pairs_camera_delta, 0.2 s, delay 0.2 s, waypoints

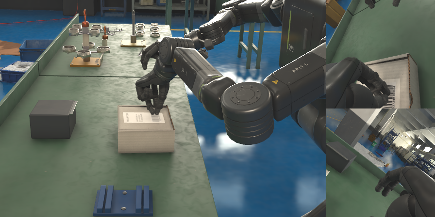R -31 -126 1415, -52 81 27, -85 -46 -28, 45, tips 15 17 124, 24 77 125, 7 77 125, -10 40 66, -21 39 59. L -21 3 1236, -3 93 37, 58 32 -75, 0, tips 15 -43 124, 23 -50 125, 6 -49 125, -10 -43 56, -22 -42 51. Base. Camera 548, 3 -93 -37

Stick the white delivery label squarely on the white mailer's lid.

R: position x=-1 y=+1 z=+0 grip=-1 thumb thumb_x=+0 thumb_y=+0 thumb_z=+0 index index_x=+0 index_y=+0 index_z=+0 middle middle_x=+0 middle_y=+0 middle_z=+0 ring ring_x=+0 ring_y=+0 ring_z=+0 little little_x=+0 little_y=+0 little_z=+0 | L: position x=+5 y=+13 z=+6 rotation rx=+0.0 ry=-0.4 rz=-0.4 grip=+1 thumb thumb_x=+1 thumb_y=-9 thumb_z=-4 index index_x=-1 index_y=+4 index_z=-2 middle middle_x=+0 middle_y=+4 middle_z=-2 ring ring_x=+0 ring_y=+0 ring_z=+1 little little_x=+0 little_y=+0 little_z=+0 | base forward=+0 left=+0 turn_left=+0.0
